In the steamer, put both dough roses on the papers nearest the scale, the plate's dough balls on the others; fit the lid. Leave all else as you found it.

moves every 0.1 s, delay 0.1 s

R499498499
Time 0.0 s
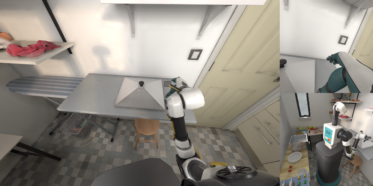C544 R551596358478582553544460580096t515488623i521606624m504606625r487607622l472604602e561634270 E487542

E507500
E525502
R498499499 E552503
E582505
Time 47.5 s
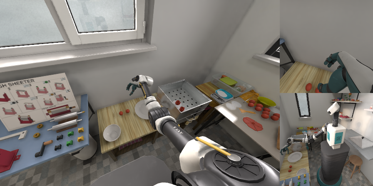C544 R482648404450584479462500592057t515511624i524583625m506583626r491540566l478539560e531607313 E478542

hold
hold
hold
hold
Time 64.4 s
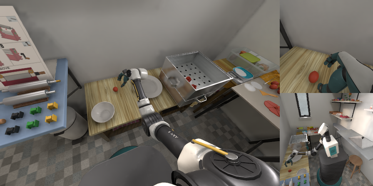C555 R478647375450584480463500593057t515510624i524583625m507582625r490540566l479539559e530618285 E478542

hold
hold
R495504497
R490512496
R484523493
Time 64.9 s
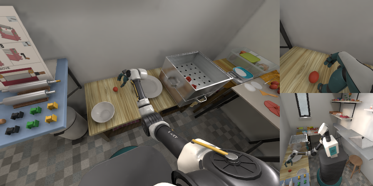C555 R476650375450584480463500593057t515510624i524583625m507582625r490540566l479539559e529618284 E478542

R481529492500500501500
R481528491
R486521493
R490514495
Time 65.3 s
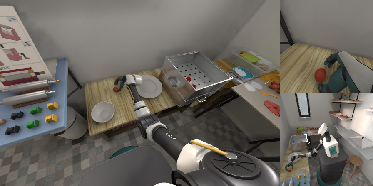C555 R469661372449584480463500593057t515510624i524583625m507582625r490540566l479539559e525618282 E478542

R492510496
R495505498
hold
R500498499
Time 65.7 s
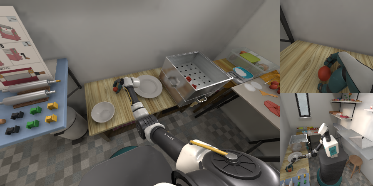C555 R467665371449584480463500593057t515510624i524583625m507582625r490540566l479539559e524618282 E478542

Rt500507500i500494500m500494500
Rt500503500i500499500m500499500
Rt500504500i500499500m500499500r500500498l500500499
Rt500504500i500495500m500495500r500499500l501500500
Ri500495500m500495500
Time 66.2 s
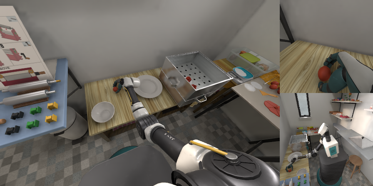C555 R467664371449584480463500593050t515515624i524580625m507580625r490540565l478539559e524618282 E478542

Rt500504500i500495500m500495500r500500501l500500501
Rt500503500i500495500m500495500
Rt500503500
Rt500504500
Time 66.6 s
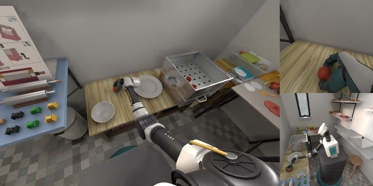C555 R467664371449584480463500593040t515518624i524574626m507573625r490540566l479539560e524618282 E478542

hold
Rt500502500i499497500
Rt500502500m500498500r500500498l501500498
R500498499r500500497
R502494500t500503500i500497500m500498500l500500498
R505490501m500498500r500501498l500500498
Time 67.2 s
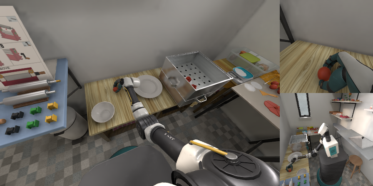C555 R467664371449584480463500593036t515520624i523571626m507571625r490540564l479539558e524618282 E478542

R507486502i500497499
R509483503t500504499i500497499m500497499
R512479504
R513477504t500503500m500499500
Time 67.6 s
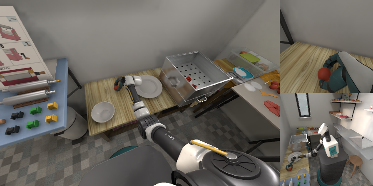C555 R470659373449584480463500593033t515521624i524569625m507569625r490541563l479539557e526618282 E478542

R510480503l500500501
R507485502m500499500
R503491500
R501495500i500498500r500500501
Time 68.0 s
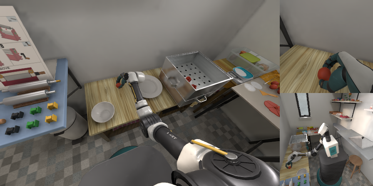C555 R474652374449584480463500593033t515521625i524569625m507569625r490541563l479539557e528618283 E478542

hold
hold
R506494500500501500500m500498500
R514488502500502500500l500500501
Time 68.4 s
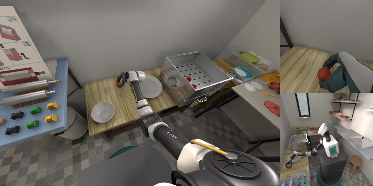C555 R475651374449584480464500593032t515521625i524568626m507569625r490541564l479539558e529618284 E478542

R525480504500503500500r500499501
R533473506500504500500i500498500
R540468507500505499500
R543466507500506500500
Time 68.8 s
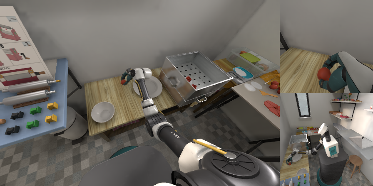C555 R488642377448584483469500595032t515521625i524568626m507568626r490540564l478539558e538619285 E478542

R545466508500506500500
R546467508500506500500
R546468508500506500500
R546468508500506500500
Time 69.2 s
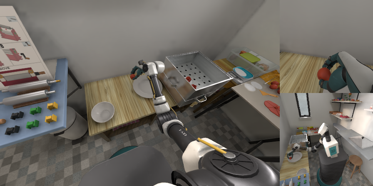C555 R508628381447584488478500598032t515521625i524568626m507568626r490540564l478539558e554617289 E478542

R546469509500505500500
R547470509500505500500
R548470509500506500500
R549470508500507500500
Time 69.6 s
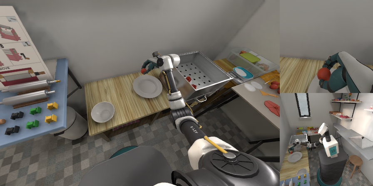C555 R527617385446584493486500599032t515521625i524568626m507568626r490540564l478539558e571610292 E478542

R548472508500507500500
R549474509500506500500
R550474509500506500500
R550474509500507500500
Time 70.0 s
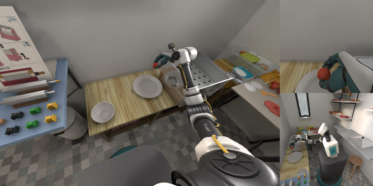C555 R548606390445584497495500600031t515521625i524568626m507568626r490540565l478539558e587600293 E478542

R550476509500507499500
R551477509500507499500
R551479509500506500500
R550480509500506500500
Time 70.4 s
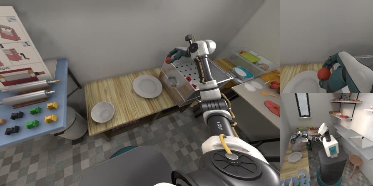C555 R569597395446584502505500600031t515521625i524568626m507568626r490540565l478539558e597589294 E478542

R547485508500507500500
R540494506501507499500
R529509504
R519523502500502500500
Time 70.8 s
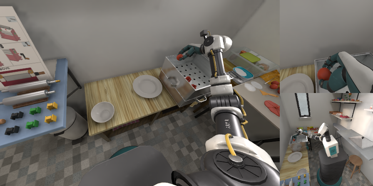C555 R587596398446584507513500599031t515521625i524568626m507568626r490540565l478539558e601583294 E478542

R509536500
R502543499
R499545498
R499545498
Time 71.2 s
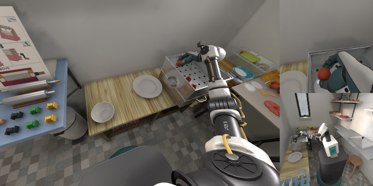C555 R589613399446584507514501599031t515521625i524567626m507568626r490540565l478539558e600588292 E478542

R499541498
R499536498
R499527498
R500518499
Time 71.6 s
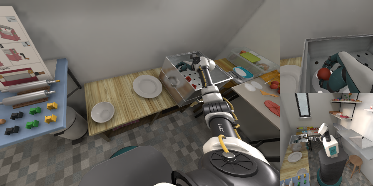C555 R589629399446584507514501599031t515521625i524567626m507568626r490540565l478539558e597593291 E478542

R500512499
R499509498
R499504498
R499500498
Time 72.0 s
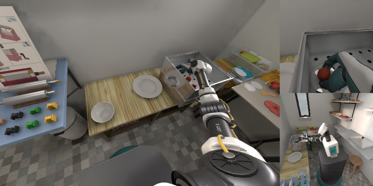C555 R589634399446584507514500599031t515521625i524567626m507568626r490540565l478539558e595595291 E478542

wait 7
Ri499500500
Rt500498500i500505500m500505500r500500501
Rt500493500i500511500m500510500l500500501
Rt500492500i500511500m500511500
hold
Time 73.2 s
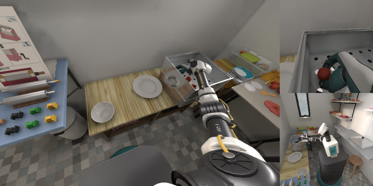C555 R589634399446584507514500599043t515517625i524575626m507575626r491540565l478539559e595595291 E478542

hold
hold
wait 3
R499494498
R499487498
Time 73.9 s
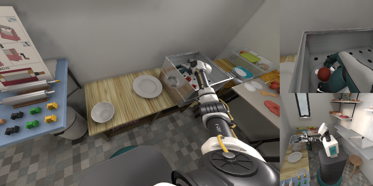C555 R589634399446584507514500599051t515513625i524580626m507580626r490540565l478539559e595595291 E478542

R500479498
R500474498
R499467498
R499459498
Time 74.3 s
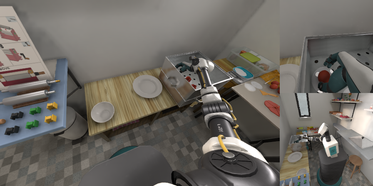C555 R589626398446584507514500599051t515513625i524580626m507580626r490540565l478539559e598592291 E478542

R499451499
R499447499
R501448498
R503454497
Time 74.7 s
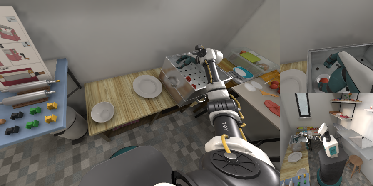C555 R589607399446584507514500599051t515513625i524580626m507580626r490540565l478539559e601585293 E478542

R504462497500501499500t500495500i500505500m500505500
R504474497500503499500
R505479496499507498500
R506479496498511496500
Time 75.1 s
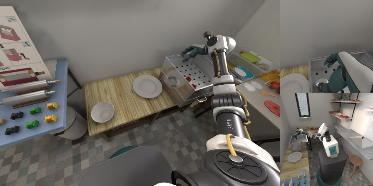C555 R591593398447585509517500598060t515509625i524584626m507584626r490540565l478539559e602581294 E478542

R507477495497514494500
R508476495497516494500
R510475494497516494500
R512475494497517494500
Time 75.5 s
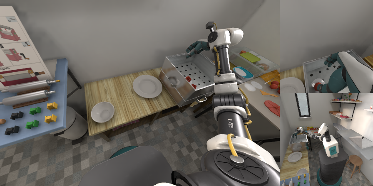C555 R595584397457589515538502593061t515509625i524585626m507585626r490540565l478539559e601580295 E478542

R513474494497517494500
R512475495497517493500
R511476495497516493500
R510478495497514494500
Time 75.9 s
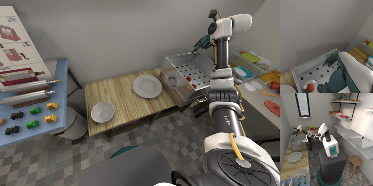C555 R601575395470593521559501580061t515509625i524585626m507585626r490540565l478539559e593579302 E478542

R508482496498511496500
R505487496499508497500
R502492497499505498500
hold
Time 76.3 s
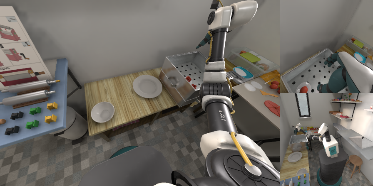C555 R604569394478595522571500571061t515509625i524585626m507585626r490540565l478539559e588577307 E478542

hold
hold
R500498498
R500497498
R500492498e499494500
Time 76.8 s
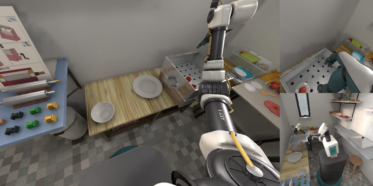C555 R605568394478595522571500570061t515509625i524585626m507585626r490540565l478539559e587577307 E478542

R500483498501500500500e497485499
R500474497e496476498
R500470497e494471499
R499471498e492470500
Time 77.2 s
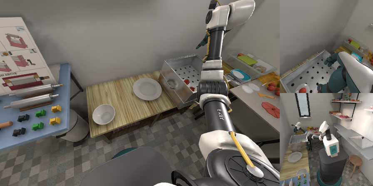C553 R603567398478595523571499570061t515509625i524585626m507585626r490540565l478539559e584576311 E478542

R499474499e493471499
R499479499e495475497
R499480499e496476497
R499480499e496476497
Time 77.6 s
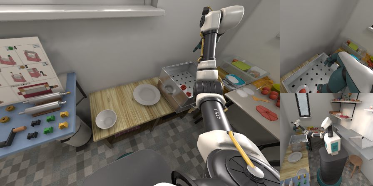C550 R600569404478595523571500571061t515509625i524585626m507585626r490540565l478539559e579576316 E478542

R499479499e496475497
R499480499e496475497
R498484500e497477496
Re499486496
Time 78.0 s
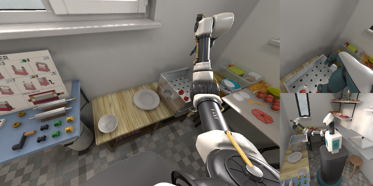C548 R598572409478595523571500571061t515509625i524585626m507585626r490540565l478539559e575577319 E478542

hold
R499501499499500500500
hold
hold
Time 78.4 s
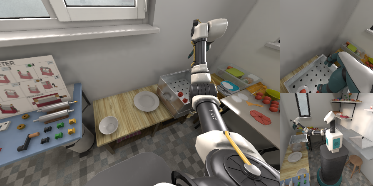C548 R597575410478595522571500571061t515509625i524585626m507585626r490540565l478539559e574578320 E478542

hold
R500496497
B499501496
B497503491
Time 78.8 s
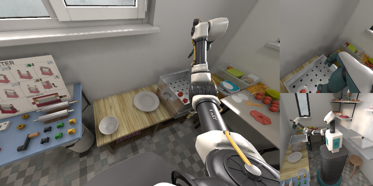C548 R597574410478595522571500571061t515509625i524585626m507585626r490540565l478539559e575578319 E478542

B495506484
B493508478
B491510472
B489512466
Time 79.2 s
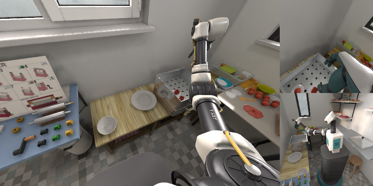C548 R597574410478595522571500571061t515509625i524585626m507585626r490540565l478539559e575578319 E478542

B487514460
B485516455
B484518449
B483519445
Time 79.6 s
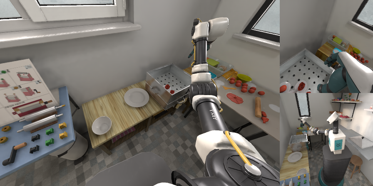C548 R597574410478595522571500571061t515509625i524585626m507585626r490540565l478539559e575578319 E478542

B481522439
B480523436
B479525431
B478526428
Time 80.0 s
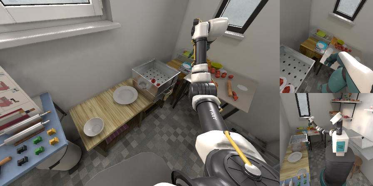C548 R597574410478595522571500571061t515509625i524585626m507585626r490540565l478539559e574578319 E478542

B477527425
B477528422
B476529420
B475530417
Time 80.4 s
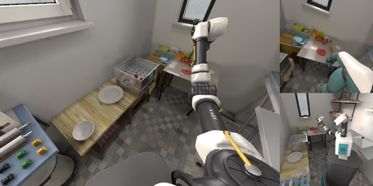C548 R597574410478595522571500571061t515509625i524585626m507585626r490540565l478539559e574578320 E478542

B474531415
B475531416
B474532414
B475531415
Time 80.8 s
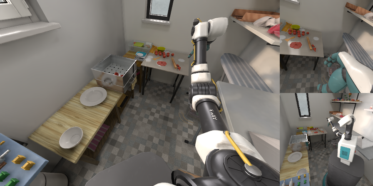C548 R597574410478595522571500571061t515509625i524585626m507585626r490540565l478539559e574578320 E478542

B475531415
B475530417
B475530418
B475529419
